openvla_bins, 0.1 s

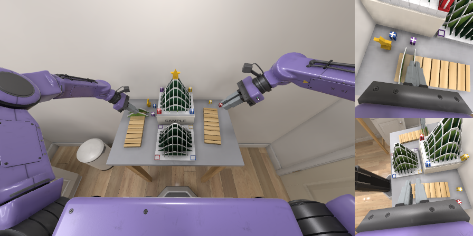R 203 -57 496, -64 44 63, 0 -82 58, 13. L -250 -41 715, 56 46 68, 4 81 -58, 1. Base. Head 0 54. Camera 1502, 0 -58 -81

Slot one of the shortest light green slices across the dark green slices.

128 128 128 128 128 128 37 128 122 120 128 128 128 1 128 128 128 128 128
